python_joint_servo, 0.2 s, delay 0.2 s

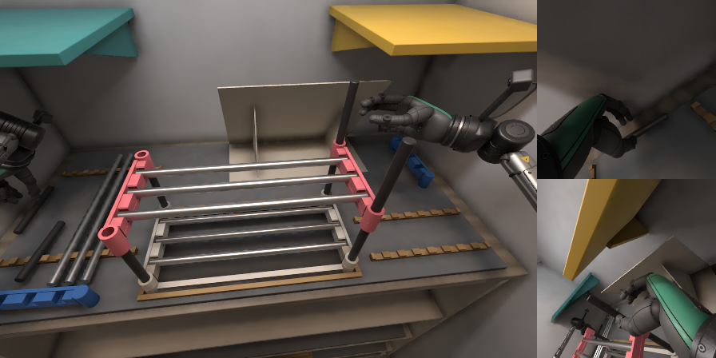R joints 15 48 3 96 -57 53 -157, 518 -252 276, 0 100 -3, 100 0 -1, 28, tips 15 25 124, 24 68 126, 6 68 125, -10 40 66, -21 40 59. L joints 56 42 -37 56 13 -93 88, 567 542 64, 0 6 -100, 1 -100 -6, 26, tips 15 -26 124, 24 -67 125, 6 -67 125, -10 -40 66, -21 -39 60. Torso joints 307. Base. Head -6 40. Camera 113 -9 507, 72 -8 -69, -10 -99 1
right.servo_j([0.263, 0.844, 0.054, 1.680, -0.990, 0.930, -2.740])
right.gripper.move(0.028)
right.move_thumb(0.015, 0.025, 0.124)
right.move_index(0.024, 0.068, 0.126)
right.move_middle(0.006, 0.068, 0.125)
right.move_ring(-0.010, 0.040, 0.066)
right.move_little(-0.021, 0.040, 0.059)
left.servo_j([0.982, 0.732, -0.653, 0.981, 0.231, -1.632, 1.538])
left.gripper.move(0.026)
left.move_thumb(0.015, -0.026, 0.124)
left.move_index(0.024, -0.067, 0.125)
left.move_middle(0.006, -0.067, 0.125)
left.move_ring(-0.010, -0.040, 0.066)
left.move_little(-0.021, -0.039, 0.060)
torso.move(0.307)
base.move(0.000, 0.000, 0.000)
head.move(-0.101, 0.699)

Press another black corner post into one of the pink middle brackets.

right.servo_j([0.262, 0.844, 0.055, 1.681, -0.990, 0.930, -2.739])
right.move_thumb(0.015, 0.026, 0.125)
left.servo_j([0.969, 0.690, -0.662, 0.896, 0.210, -1.558, 1.559])
left.gripper.move(0.002)
left.move_thumb(0.017, -0.047, 0.118)
left.move_index(0.022, -0.056, 0.122)
left.move_middle(0.006, -0.056, 0.121)
left.move_ring(-0.010, -0.040, 0.065)
left.move_little(-0.021, -0.039, 0.058)
